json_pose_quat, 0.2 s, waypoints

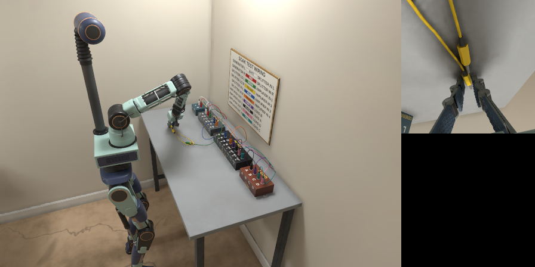R 381 426 24, -10 57 -82, -98 -19 -1, 19. Base. Camera 41 -1360 1098, 25 80 -54, 95 -30 0
{"arm": {"position": [0.381, 0.426, 0.024], "rotation": [0.196, -0.736, 0.605, 0.231], "gripper": 0.019}, "base": [0.000, 0.000, 0.000]}

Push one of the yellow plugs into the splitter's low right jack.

{"arm": {"position": [0.383, 0.416, 0.022], "rotation": [0.194, -0.737, 0.605, 0.231]}}
